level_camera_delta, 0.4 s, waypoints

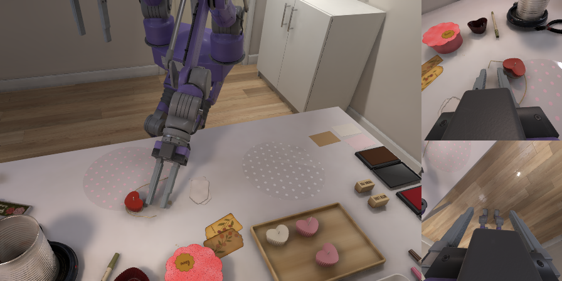R -304 311 816, 0 100 0, -90 0 44, 80. L -100 561 448, -23 60 -77, -96 0 28, 24. Camera 583, 3 64 77, 100 -5 0

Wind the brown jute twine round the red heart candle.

L500482501
